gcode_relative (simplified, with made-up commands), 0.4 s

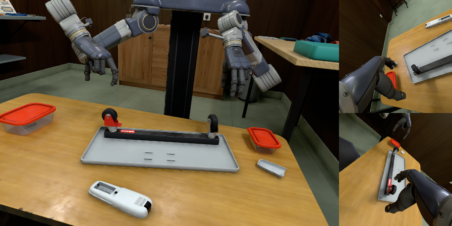R 457 -330 690, 0 0 -100, 29 96 0, 83, tips 14 -3 125, 23 95 126, 7 96 126, -10 40 66, -22 39 59. L 470 110 691, -1 0 -100, -99 -15 1, 83, tips 15 2 124, 24 -96 125, 6 -96 125, -10 -40 66, -21 -39 60. Base. Camera 1195 -140 901, -91 7 -40, 4 100 8

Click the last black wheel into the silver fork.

M2
